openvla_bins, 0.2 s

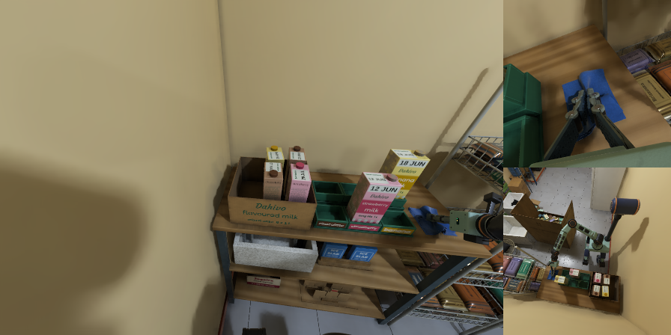R 662 184 652, 18 15 97, 97 14 -20, 3. Base. Head 4 35. Camera 552, 0 -81 -58

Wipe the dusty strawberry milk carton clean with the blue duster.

126 119 120 128 128 128 0 128 128 128 128 128
